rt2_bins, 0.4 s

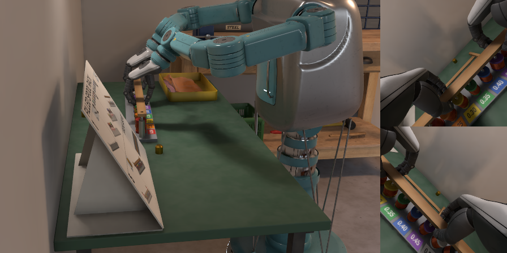R 565 -141 88, 2 0 -100, 100 5 2, 21, tips 15 28 124, 21 64 125, 4 63 125. L 571 37 87, 3 0 -100, -99 12 -3, 21, tips 16 -28 124, 21 -65 125, 5 -64 125. Base. Camera 690 1512 535, -18 -92 -34, -98 18 3

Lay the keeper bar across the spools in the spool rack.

0 128 128 122 128 128 128 240 128 128 128 128 128 128 128 128 128 128 128 123 128 128 128 238 128 128 128 128 128 128 128 128 128 128 128 128
